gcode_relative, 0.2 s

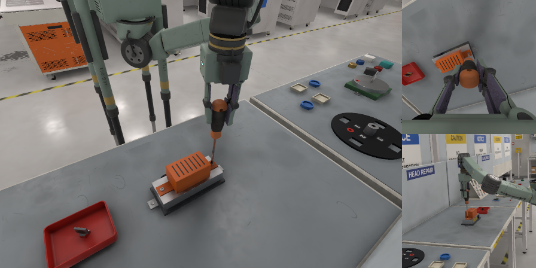R 717 -13 218, 0 0 -100, 39 92 0, 31. Base. Camera 1000 -266 499, -60 44 -67, 56 83 4

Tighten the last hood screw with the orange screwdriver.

G91 G1 X0.0 Y-0.2 Z4.0 A0.0 B0.0 C0.0 S0.0
